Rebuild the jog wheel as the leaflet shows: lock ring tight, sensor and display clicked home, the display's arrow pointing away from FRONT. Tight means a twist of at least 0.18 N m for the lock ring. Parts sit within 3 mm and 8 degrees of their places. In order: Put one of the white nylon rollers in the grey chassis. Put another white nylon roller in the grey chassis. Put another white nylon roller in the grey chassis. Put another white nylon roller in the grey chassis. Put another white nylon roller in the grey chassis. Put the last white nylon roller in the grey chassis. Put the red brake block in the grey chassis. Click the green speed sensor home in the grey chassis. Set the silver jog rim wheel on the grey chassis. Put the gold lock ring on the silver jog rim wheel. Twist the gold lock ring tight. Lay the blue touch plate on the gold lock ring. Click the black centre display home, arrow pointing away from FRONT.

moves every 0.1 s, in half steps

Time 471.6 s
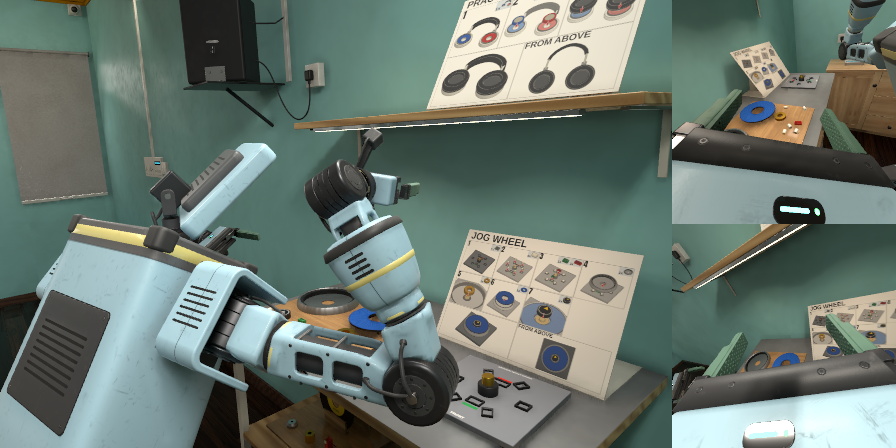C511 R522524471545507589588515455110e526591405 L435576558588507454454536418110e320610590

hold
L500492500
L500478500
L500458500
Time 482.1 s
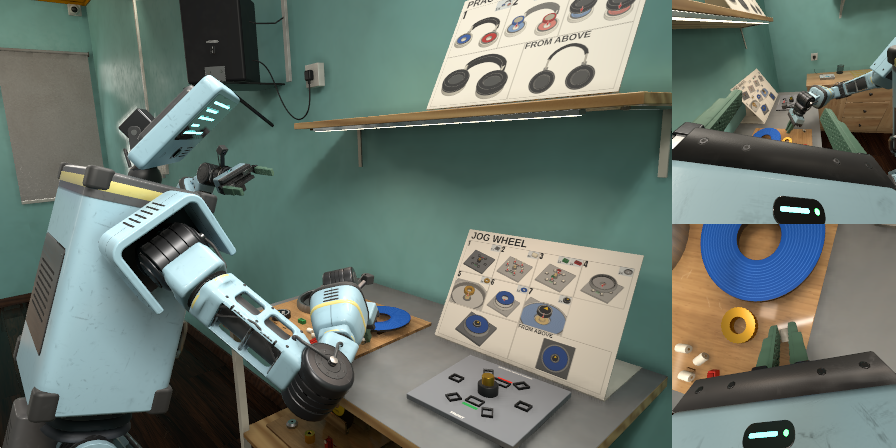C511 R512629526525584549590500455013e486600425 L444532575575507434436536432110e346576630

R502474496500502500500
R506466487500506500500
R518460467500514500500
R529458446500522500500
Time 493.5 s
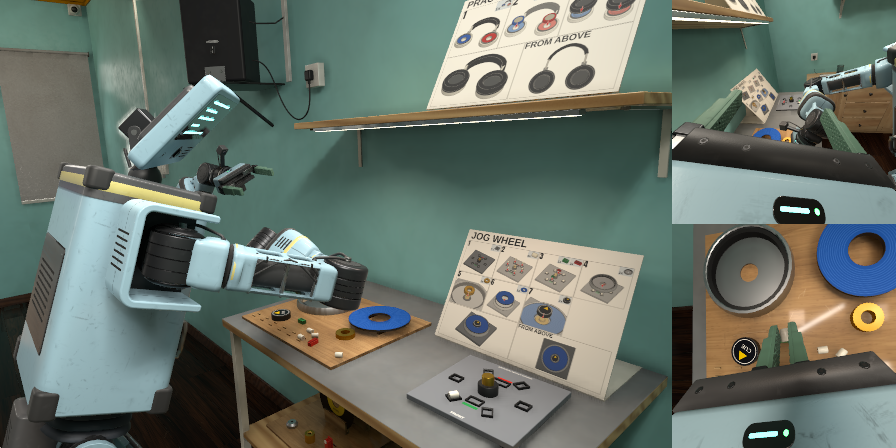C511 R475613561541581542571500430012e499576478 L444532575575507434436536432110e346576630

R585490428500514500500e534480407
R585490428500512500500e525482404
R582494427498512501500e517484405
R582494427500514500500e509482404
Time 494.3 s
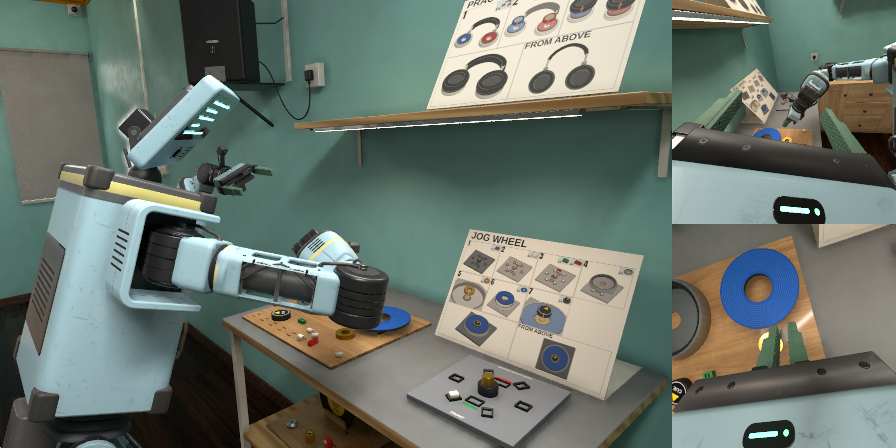C511 R511610529548581533556500417012e505569437 L444532575575507434436536432110e346576631

R583500429500512500500
R583502429500512500500
R584504426500514500500
R582508427498514501500
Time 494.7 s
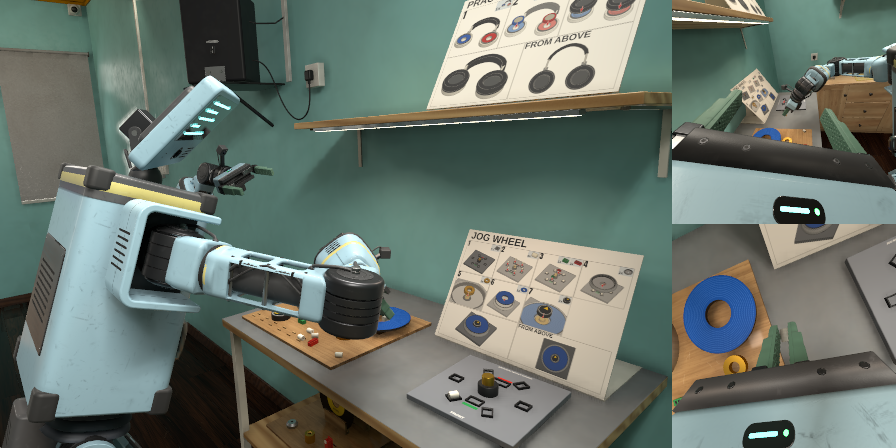C511 R529611513551581528548500412012e501565421 L444532575575507434436536432110e346576631

R582506427500514500500
R582508427500512500500
R582510427500512500500e481482460
R582510427500514500500e485482470
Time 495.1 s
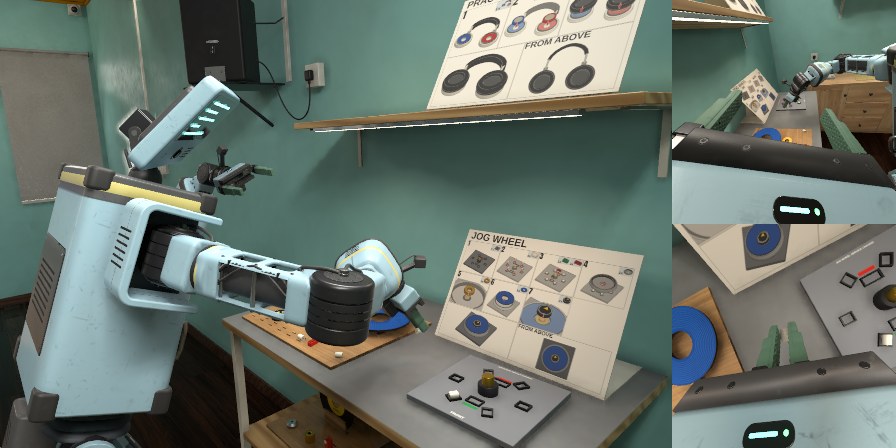C511 R546613497553582523540500408012e497562411 L444532575575507434436536432110e346576631

R582510427499514498500
R581516428500512500500
R581514428500512500500
R581516428500514500500
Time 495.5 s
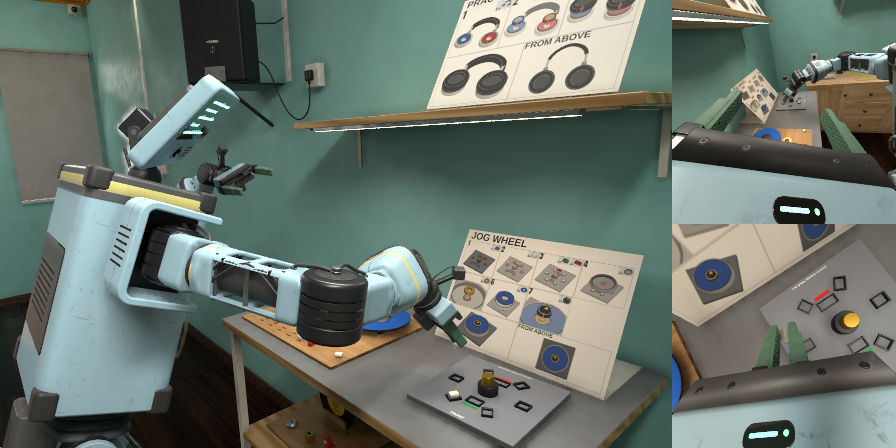C511 R564615482555582518531500405012e494561407 L444532575575507434436536432110e346576630

R579518429500514500500
R572518437500512500500
R565518444499510498500
R548520456499508498500
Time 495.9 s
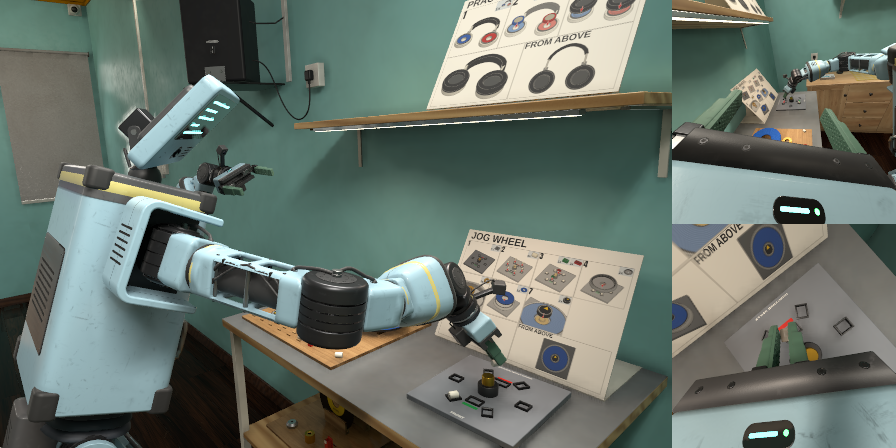C511 R580619468556582513522500402012e495562408 L444532575575507434436536432110e346576630

R533518469500506500500
R517512486
R506508494
R500504500
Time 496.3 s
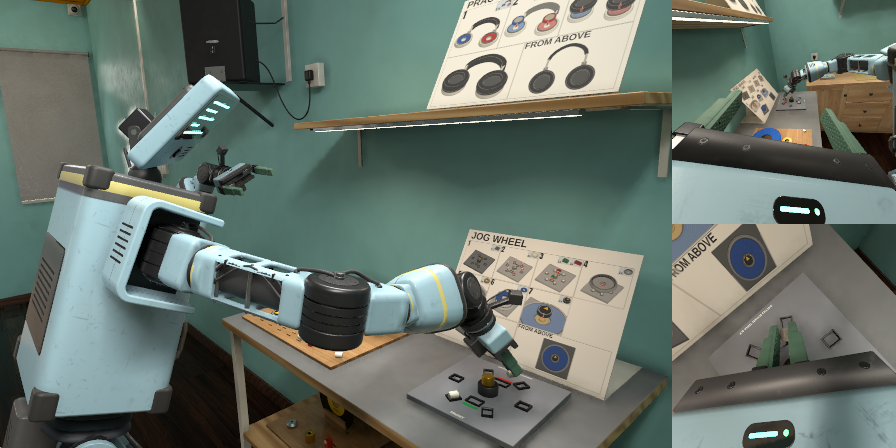C511 R584622463557582511519500402012e495563409 L444532575575507434436536432110e346576630

hold
hold
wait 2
R507504500
R514510501
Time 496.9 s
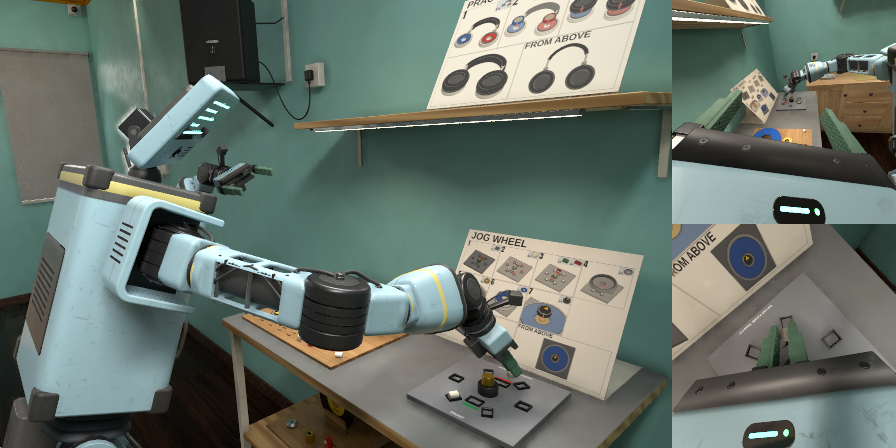C511 R585622463557582511519500402012e495563409 L444532575575507434436536432110e346576630

R520514502500502500500
R522518501e512504521
R516518500
R509516499
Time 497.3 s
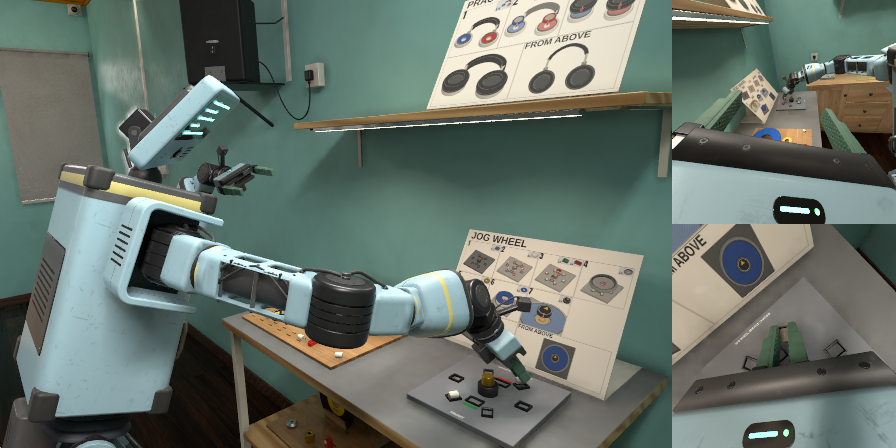C511 R589626464557582511519500402012e497565413 L444532575575507434436536432110e346576631

R502512499
R500510500
hold
hold
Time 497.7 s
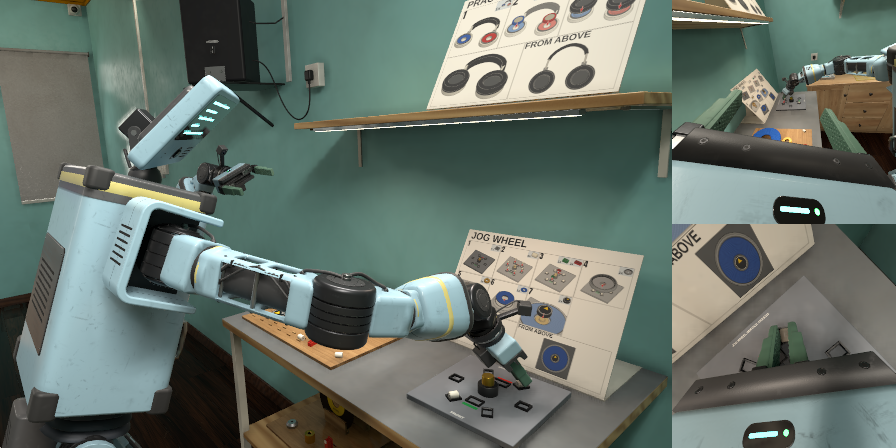C511 R589627463557581511518500402012e497565414 L444532575575507434436536432110e346576631

hold
R500504500500500500510
R500504500500500500508
hold
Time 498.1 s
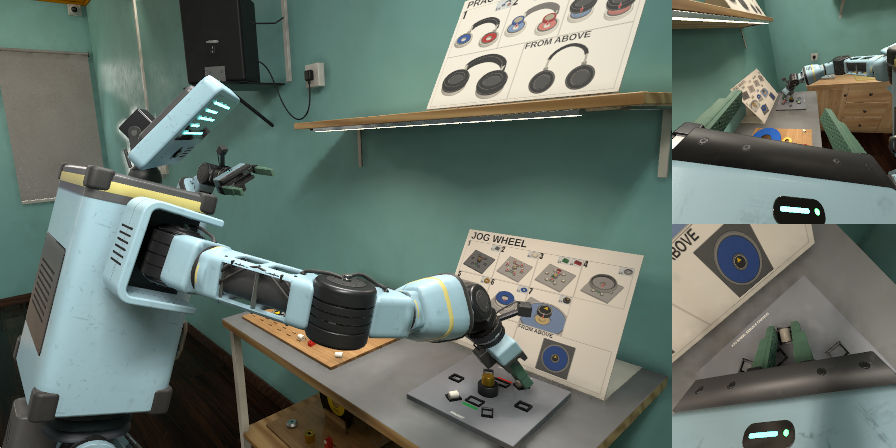C511 R589628463557581511518500402020e497565414 L444532575575507434436536432110e346576631

hold
R500496500
R500492500
R498482501
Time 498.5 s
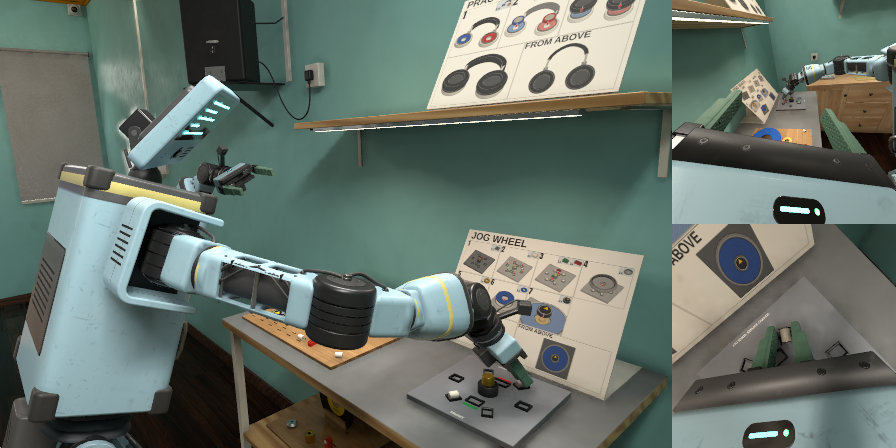C511 R589627464557581511518500402020e497565414 L444532575575507434436536432110e346576631

R495470503
R482462513500494500500
R460464528500484500500
R440470544501476502500
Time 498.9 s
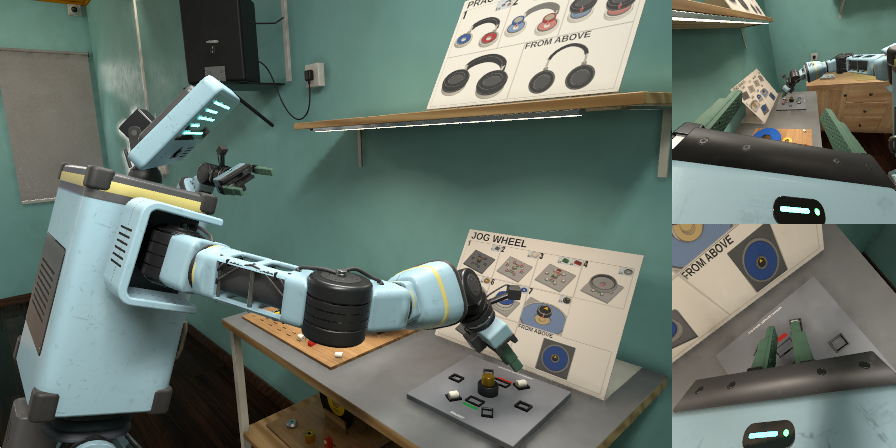C511 R583620468556581515526500403020e496563410 L444532575575507434436536432110e346576631

R422474557501472502500
R411478566498468501509
R406484566498468501500
R406486566499466503500
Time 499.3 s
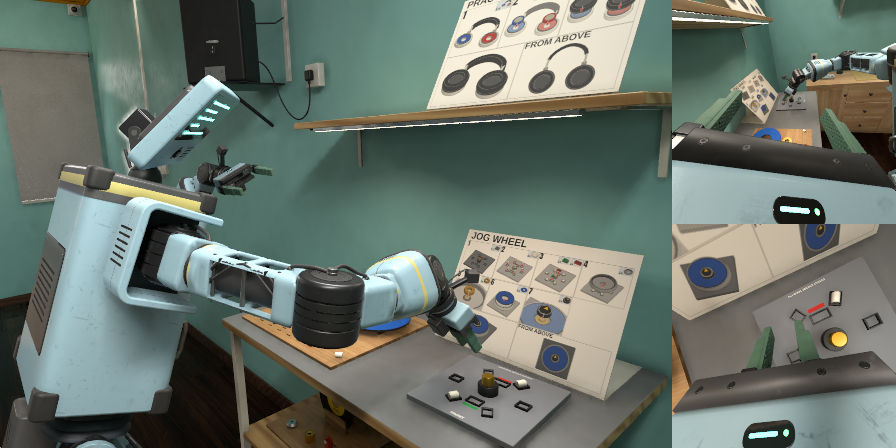C511 R564615482551582527547500412029e493560405 L444532575574507434436536432110e346576631

R406490566499466503500
R406492566499468503500e499494498
R405494567501468502500e503496505
R405494567501466502500e506500510
